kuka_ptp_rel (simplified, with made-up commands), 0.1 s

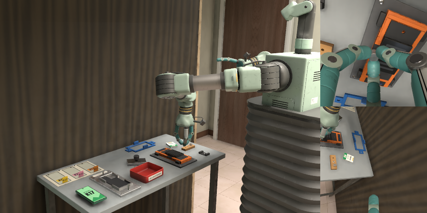R joints 47 40 -25 131 -124 75 -115, 469 -61 391, 41 85 -32, 91 -39 13, 142, tips 0 -82 147, 71 41 147, -71 41 147. L joints 82 47 -105 110 102 -86 58, 449 235 82, 0 0 -100, -84 55 0, 9, tips 0 12 147, 10 -6 146, -11 -7 146. Torso joints 489. Camera -660 1285 648, 75 -61 -25, -63 -78 1

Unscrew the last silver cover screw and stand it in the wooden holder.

R: PTP_REL {A1 0.00, A2 0.01, A3 0.01, A4 0.06, A5 -0.02, A6 0.01, A7 0.04}
L: PTP_REL {A1 -0.97, A2 -2.84, A3 1.27, A4 -3.54, A5 0.50, A6 -0.70, A7 -11.02}
L: GRIP(0.0)
L: SET_thumb({thumb_x 0.0, thumb_y -1.0, thumb_z -1.0})
L: SET_index({index_x -1.0, index_y 1.0, index_z -1.0})
L: SET_middle({middle_x 1.0, middle_y 1.0, middle_z -1.0})
